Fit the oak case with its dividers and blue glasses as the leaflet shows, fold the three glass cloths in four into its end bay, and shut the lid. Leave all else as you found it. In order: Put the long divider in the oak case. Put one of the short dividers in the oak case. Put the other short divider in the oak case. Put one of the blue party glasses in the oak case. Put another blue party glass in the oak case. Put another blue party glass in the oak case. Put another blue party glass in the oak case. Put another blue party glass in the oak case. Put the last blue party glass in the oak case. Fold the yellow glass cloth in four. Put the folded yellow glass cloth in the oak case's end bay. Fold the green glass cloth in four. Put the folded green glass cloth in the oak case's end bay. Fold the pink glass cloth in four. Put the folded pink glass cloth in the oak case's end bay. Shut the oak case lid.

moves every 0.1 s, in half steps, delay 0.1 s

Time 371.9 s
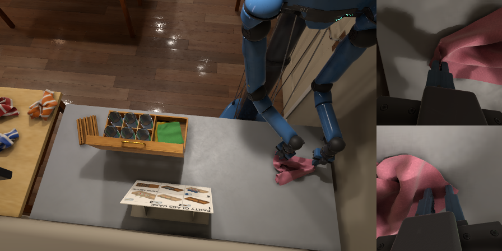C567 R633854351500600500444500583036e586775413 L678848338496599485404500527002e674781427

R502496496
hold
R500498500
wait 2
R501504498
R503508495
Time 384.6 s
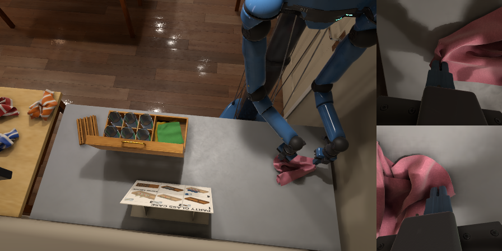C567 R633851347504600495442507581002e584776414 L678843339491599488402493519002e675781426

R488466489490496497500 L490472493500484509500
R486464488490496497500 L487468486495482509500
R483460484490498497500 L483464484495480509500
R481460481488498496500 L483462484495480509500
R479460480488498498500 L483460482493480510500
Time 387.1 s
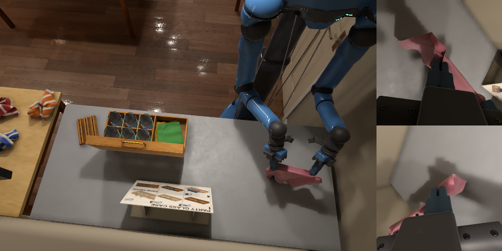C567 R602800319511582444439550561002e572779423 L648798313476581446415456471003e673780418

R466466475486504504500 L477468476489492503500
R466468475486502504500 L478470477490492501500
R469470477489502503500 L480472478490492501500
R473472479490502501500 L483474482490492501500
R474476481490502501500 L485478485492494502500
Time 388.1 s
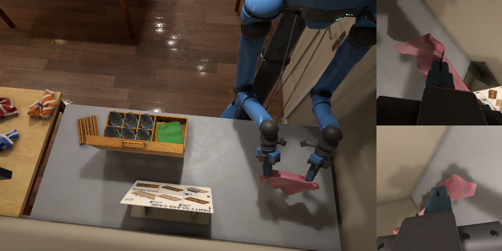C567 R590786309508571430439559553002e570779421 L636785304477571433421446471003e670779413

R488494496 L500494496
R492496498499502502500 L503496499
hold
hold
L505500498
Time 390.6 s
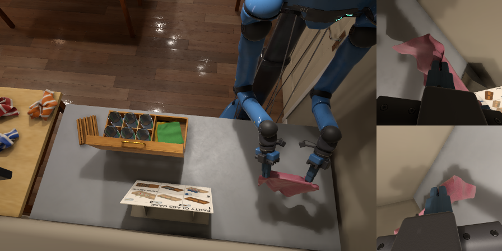C567 R588784307508569428439560552002e570779420 L635784302477569431421445471003e669779412

hold
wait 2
R496502500
R495502497 L505502498
R495502497 L504504497
R494504494 L503506495501498498500
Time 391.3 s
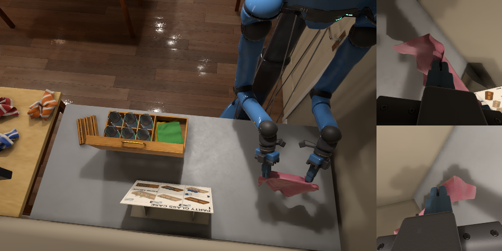C567 R588785307508569428439560552002e570779420 L635784302477569431421445471003e669779412

R493508492502500501500 L502506492
R492508489 L501508489503498499500
R491508488504502502500 L500510487
R491510486504502502500 L499510486504498497500
R491514484504500500500 L499512486
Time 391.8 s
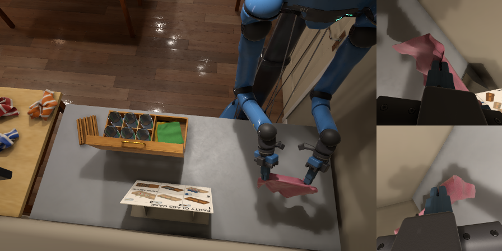C567 R587787304508571430439559553002e570778417 L634787299477571433421446470003e668778409

R491514484504500500500 L498514483504500497500
R491514484504500502500 L498516483504500497500
R490516485504500502500 L497518485505498498500
R490522490506500501500 L496522491505500498500
R491524495507500499500 L496524498505500498500
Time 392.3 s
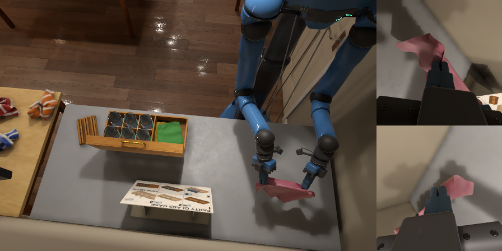C567 R585792300509574433439557555002e570777413 L632791295477574437420448469003e667777404

R493526505509500500500 L499528506507500499500
R493528517509498500500 L500528516510500499500
R496530525509498500500 L503532524511500497500
R496532529511500501500 L503534529509500496500
R496534532511500501500 L504534531508502498500
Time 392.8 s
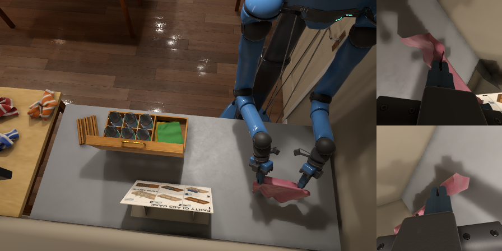C567 R585799305510579439438553558002e569778416 L631799300477579443420452466003e667777406

R496532532509498500500 L504532534510502499500
R498530533509498500500 L506530535510500499500
R497530535509498500500 L504530534508500498500
R497528535509500500500 L504530534508500498500
R499528536509500500500 L506528535508500498500
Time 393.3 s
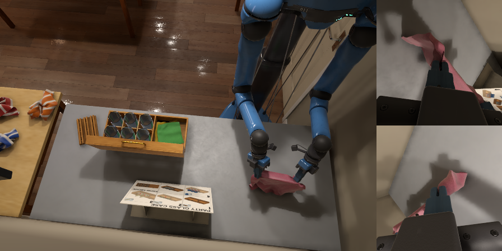C567 R585808314512583446438549561002e569779422 L631807309476583450419455464003e669779412

R499528536509498500500 L505528537508500498500
R499528536509498500500 L505528537508500498500
R499526536509500500500 L505528537508500498500
R499528536508500502500 L505528537508500498500
R499528536508498502500 L505528537508500498500
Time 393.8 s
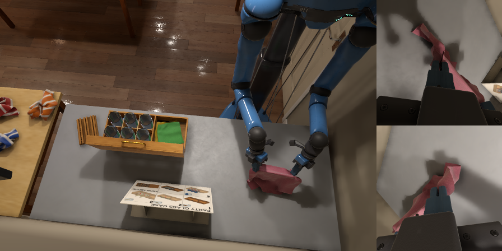C567 R585815323513587453437545564002e568780429 L632815318476587456418458461003e671780419

R499528536509498500500 L506528535508502498500
R499528536507500499500 L506528535508502498500
R499528536507500499500 L507530538508500498500
R499528536509498500500 L505528537508500498500
R499528536508498502500 L506528535508500498500
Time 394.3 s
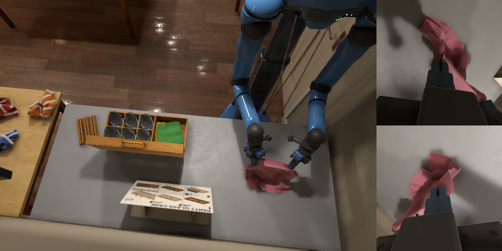C567 R586822333515590459437541566002e567781435 L632822328476590463417462460003e673780425

R499528536508498502500 L508528536508500498500
R502526535509498500500 L508530536508500498500
R501528537509500500500 L508528536508500498500
R499528536509500500500 L508528536508500498500
R501528537509498500500 L508528536508502498500
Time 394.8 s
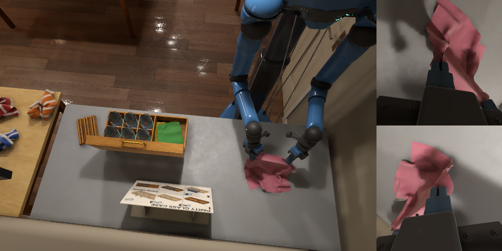C567 R587830342516593466436536568002e566781441 L633829337476592470416465458003e675781430

R501528537508498502500 L508528536508502498500
R502528535508498502500 L508528536508500498500
R501528537509498500500 L508528536508500498500
R499528536509500500500 L508528536508500498500
R499528536508500502500 L507528538508500498500
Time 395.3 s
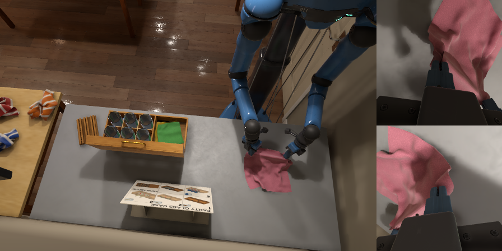C567 R588837352518595473435532569002e565780447 L634837347476594477415469457003e677780435

R501528537508498502500 L507528538508500498500
R501526537509498500500 L507528538506502497500
R500526538509498500500 L508526536506502497500
R501524537506498501500 L508524536508500498500
R502524535506498501500 L508524536508500498500
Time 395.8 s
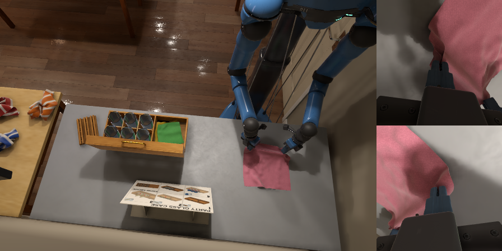C567 R589844361518596479434528570002e564779452 L635844356477596484414472457003e679780440

R500522534508498502500 L507522533506500497500
R499520531508500502500 L506520531506500497500
R500518530506500501500 L507518529506502497500
R499516527504498500500 L508516527505502498500
R498514524504498500500 L507516524505500498500
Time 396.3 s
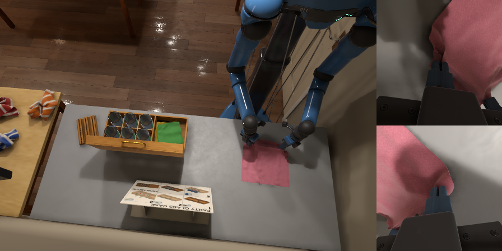C567 R589849369519597484434524571002e563779456 L636849364477597489413475457003e680779443

R499514520506500501500 L507514522
R499512520 L506512519504500497500
R498510517504498502500 L507510517504500497500
R499510515504498502500 L506510514
R498508512 L505508512502500496500
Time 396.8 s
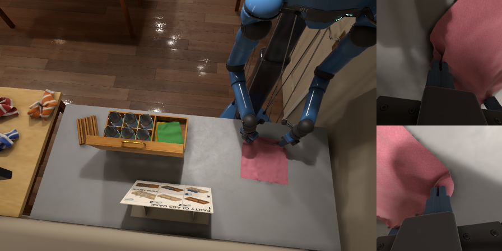C567 R590852373520597488433522571002e563778457 L636852369477597492413476456003e681779445

R497506510 L504506509
R497504505502500501500 L505504507
R498504504
L505502503501500498500
hold
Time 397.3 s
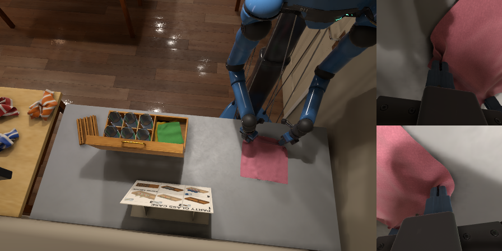C567 R590853375520597488434522572002e563778458 L637852370478597493413477456003e682779446

hold
R499502502 L502502501
R501502503 L499504502
R504504502 L498504504
R504504500 L498504504
R503502499
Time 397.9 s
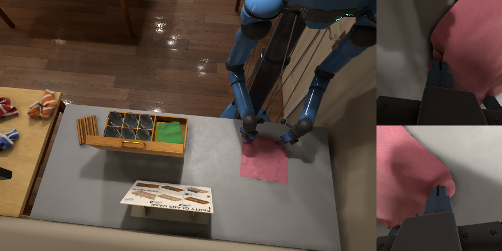C567 R591853375519597489433522571002e562778458 L636853370478597493413477456002e682779445

L499502502
hold
hold
R502498501502500501511 L500498500500500500510
R502498501502498501524 L500496500500500500524
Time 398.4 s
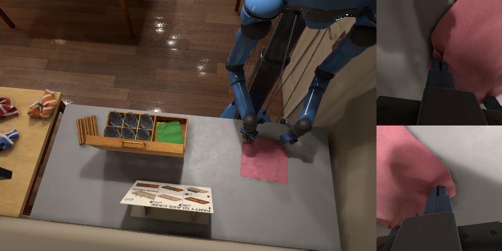C567 R591853375519598489433521572002e562778457 L636853371478597493413478456002e682779445

R501498498500498500500
R500498500 L500498500
hold
hold
hold
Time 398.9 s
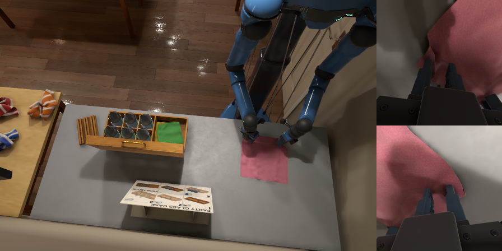C567 R591853375519598489433521571026e562778457 L636853371478597493413478456026e682779445

hold
R501498498 L501498498
R501496498500498500500 L501496498501502498500
R500492500499494502500 L501492498499504497500
R497490501499492502500 L503488499498506499500
R497488501499490502500 L503486499498510499500
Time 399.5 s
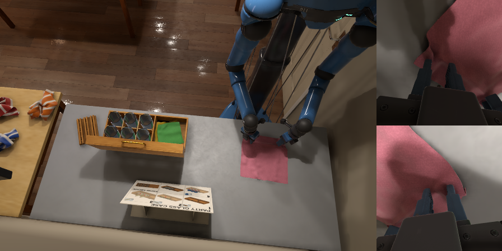C567 R591852375519598489431521569026e562778457 L636852370479598493412478458026e682779445

R496484498498488504503 L503482499497512496503
R496480498496484503500 L504478497497514496500
R496478498496482503504 L505478496497516496500
R496478495497480505500 L506478494496520495500
R496478495497476505500 L504478493497522494504
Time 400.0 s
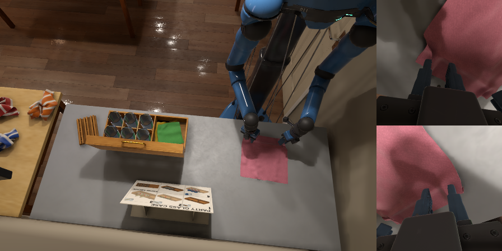C567 R590847375517598490421520558030e562778458 L637846369481598493406480471029e682779445

R497482494497474505500 L502484492498524495500
R495486493497472505500 L502490492497528496500
R496490491497470505500 L502492492497530496500
R496492491499468506503 L501492489498530495500
R497492489499468506500 L501492489498530495500
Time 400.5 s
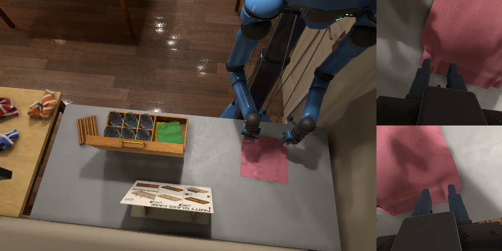C567 R589843373515599491408517534030e563779455 L638843367484599495401484496030e680779442

R497492489500468504500 L501492489497530496503
R499494490498468504500 L503494490498530495500
R499492490497466505500 L501494489497530494500
R496492491499466506500 L500492491496530495500
R496492491499468506500 L500492491497530496500
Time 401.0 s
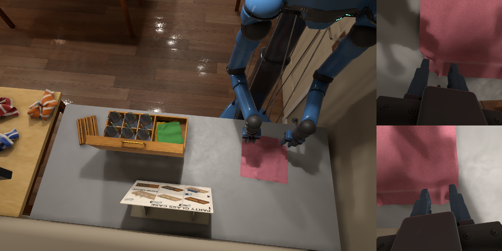C567 R588841370512599494401512503033e564780451 L638841364487599497404489525033e679780439

R497494489497468505500 L501492489498530495500
R497492489497468505503 L503494490498530495500
R497492489499468506500 L501494489498530495500
R497492489499468506500 L502492488498530495503
R497494489498468504500 L501494489497532496500
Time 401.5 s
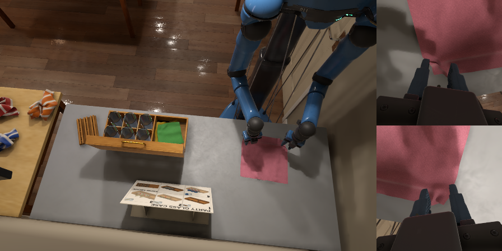C567 R587839367508600496404507472036e565780447 L638839361491600498415493552033e677780435

R497494489498468504500 L499496488497530496500
R499498488498468504500 L498498487497530496500
R501502489500468504500 L496500486497530496500
R502504488501468503500 L494504486499530497500
R503504486501466503500 L493506483501532498500
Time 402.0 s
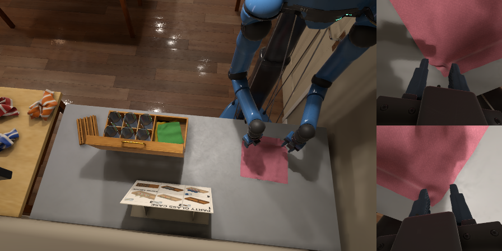C567 R587839364506600497417503444036e566780443 L638838358494600498434497575036e675781431

R502506488501466503500 L495506484499532497500
R502506488499468502503 L494504486499530497500
R502504488499468502500 L494504486499530497500
R502504488501468503500 L494506486500530496503
R502504488501468503500 L492506485499530497500
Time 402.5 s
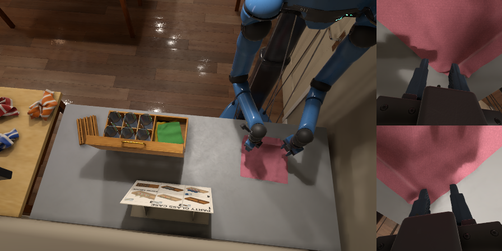C567 R587840360504600499439502421036e567781438 L636840354496600499459499591036e673781426

R503506486499468502500 L492504485501530498500
R502506488499468502500 L494504486501530498500
R502504488501470503500 L494504486499530497500
R501504489501472503500 L496504486499526497500
R501504489499474502500 L496502486499522497500
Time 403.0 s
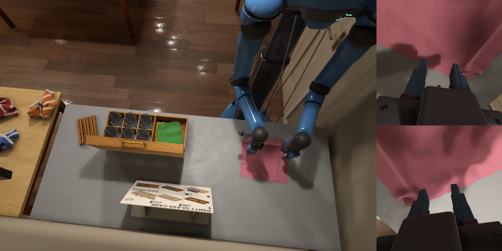C567 R588842356502600500465501406039e568780433 L634842349498600500486499599039e670780421

R502502492499478502500 L496504491499520497500
R502502492499480502500 L496504491498520499500
R501502494499484502500 L496502491500516500500
R500502496499486502500 L497502494501512498500
R500502496500488500500 L498500495500510500500
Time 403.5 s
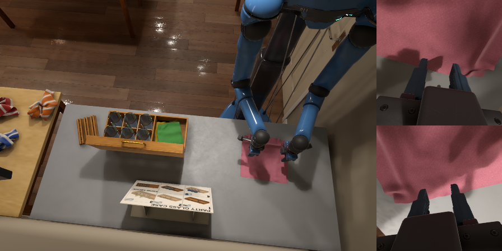C567 R588842354500600500483500401039e568780432 L633842347500600500504500600039e669780418

R500502496500492500500 L499500497500508500500
R501500498500496500500 L499500497500506500500
R501500498500496500500
hold
L500500500
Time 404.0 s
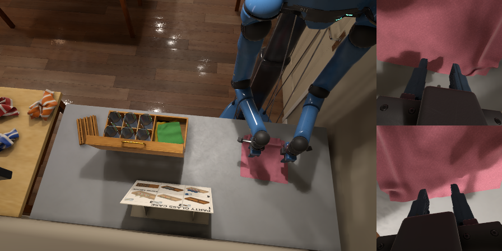C567 R588843353500600500490500400039e569780431 L633843346500600501510499600039e668780417

hold
hold
R501512503500502500500 L499512502498502499500
R503526504500504500500 L499528502498506499500
R503540504500506500500 L500540504500506500500
R504544502500508500500 L500544504500506500500
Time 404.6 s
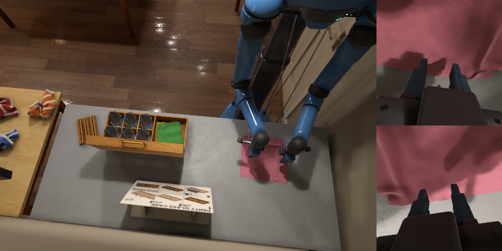C567 R589848354500600500487500401039e569780431 L633848346500600500513500599039e668780417

R503540504500506500500 L500542504500506500500
R501532503500504500500 L499532502500506500500
R501518503 L499518502
R500504500
hold
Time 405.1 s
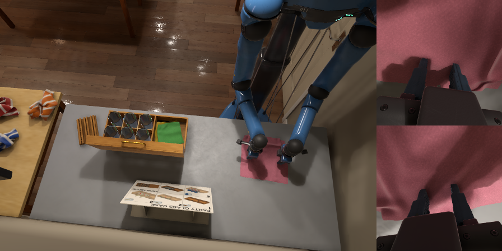C567 R589855354500600500484500401039e569780430 L633856347500600500516500599039e668780417

hold
hold
R500502500 L500500500
R500504500 L500504500
R500504500 L500506500
R500504500 L500504500
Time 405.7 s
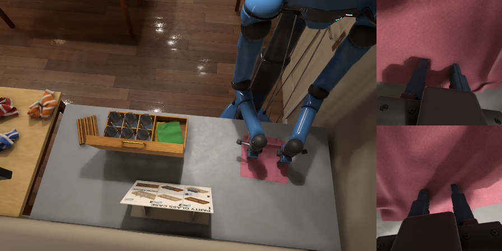C567 R589856354500600500484500401039e569780429 L633856347500600500516500599039e668780417

R502504501 L500504500
R502504501
R499506502 L500504500
R499506502500502500497 L500504500500500500497
hold
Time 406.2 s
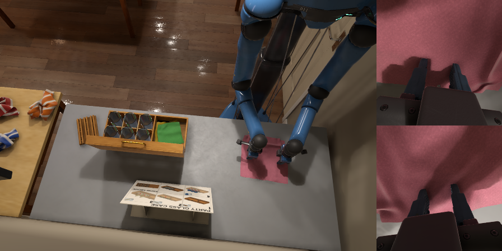C567 R589856354500600500483500401039e569780430 L633856347500600500516500599039e668779416

R499504502502500501500
hold
hold
L500504500500500500497
hold
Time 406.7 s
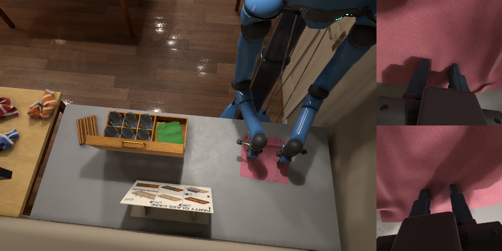C567 R589856354500600500484500401036e569780429 L633856347500600500516500599034e668779416

hold
R500506500500500500496 L500504500500500500497
hold
R499504502
hold
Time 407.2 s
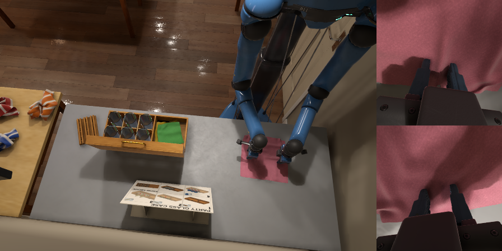C567 R589856354500600500484500401035e569780430 L633856347500600500516500599031e668779416

hold
R500504500502500501497
hold
hold
R499506502500500500497 L502504501500500500497
